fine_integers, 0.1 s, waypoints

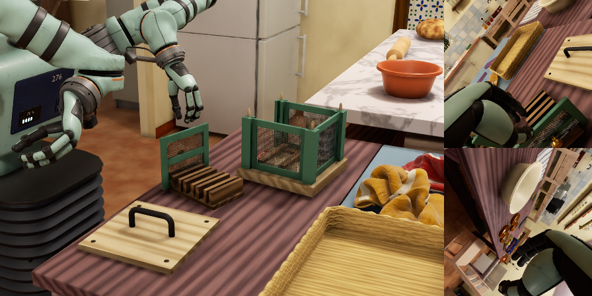R 474 -376 240, -49 -80 -34, 87 -48 -12, 33, tips 12 16 104, 18 62 105, 3 62 105. L 471 76 164, -1 0 -100, -96 27 0, 17, tips 13 -25 104, 18 -54 105, 3 -54 105. Base. Camera 1099 -942 564, -43 82 -37, 89 47 0
47427,-37558,24012,18706,12133,-14193,3278,1244,1646,10447,1752,6186,10523,339,6183,10547,47093,7597,16391,18935,-24985,-14,1670,1278,-2476,10424,1756,-5404,10529,303,-5406,10493,0,0,0

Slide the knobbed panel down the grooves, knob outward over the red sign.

47406,-37598,24006,18700,12122,-14196,3277,1282,1677,10450,1824,6140,10523,343,6177,10551,47019,7718,15145,19032,-24908,-47,1619,1197,-2428,10431,1753,-5372,10533,305,-5413,10490,5,-4,-1
